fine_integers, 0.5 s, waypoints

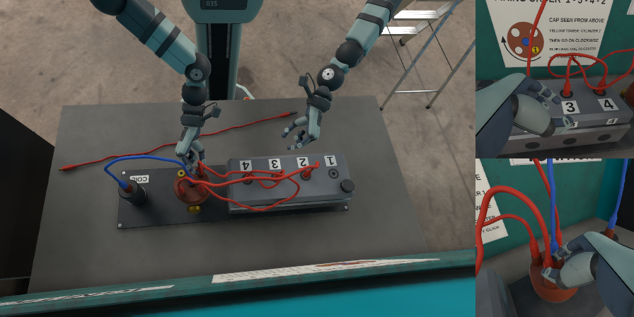R 625 -95 159, 63 44 -64, 57 -82 -1, 1, tips 12 33 103, 13 54 105, 6 38 52, -9 37 46. L 568 154 183, 20 -74 -65, -96 -26 0, 14, tips 13 -20 104, 13 -58 105, 5 -36 62, -9 -33 55. Base. Camera 869 -65 829, -37 10 -92, 9 99 7
62511,-9544,15864,-25103,-7785,-11823,55,1222,3264,10347,1336,5388,10467,569,3770,5218,-875,3655,4637,56849,15427,18331,19598,-14934,9020,1440,1271,-2032,10418,1276,-5835,10540,534,-3629,6224,-874,-3334,5488,0,0,0

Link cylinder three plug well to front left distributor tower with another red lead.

62513,-9470,16087,-25084,-7801,-11815,0,1716,5332,9391,1643,3373,9674,568,3822,5166,-875,3657,4584,56857,15425,18287,19594,-14935,9018,1449,1287,-2007,10415,1262,-5812,10538,529,-3626,6229,-877,-3347,5470,-7,-21,0
